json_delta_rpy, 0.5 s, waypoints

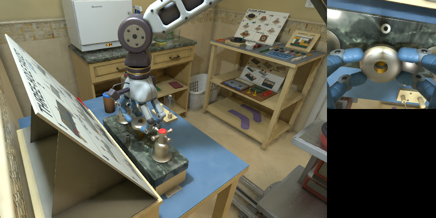R 813 -380 118, 0 2 -100, 18 -98 -2, 42, tips 19 -30 133, 18 28 131, -18 28 130, -18 -29 131. Base. Camera 1054 41 467, -52 -68 -52, -81 59 3

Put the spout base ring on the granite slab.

{"arm": {"position": {"x": -0.1, "y": 0.2, "z": -25.3}, "rotation": {"roll": 0.0, "pitch": -0.1, "yaw": 0.1}, "grip": 0.22, "thumb": {"thumb_x": -0.1, "thumb_y": 3.0, "thumb_z": -0.9}, "index": {"index_x": 0.0, "index_y": -7.2, "index_z": -2.2}, "middle": {"middle_x": 0.0, "middle_y": -7.1, "middle_z": -2.1}, "ring": {"ring_x": 0.0, "ring_y": 8.8, "ring_z": -3.4}}, "base": {"forward": 0.0, "left": -0.1, "turn_left": 0.0}}
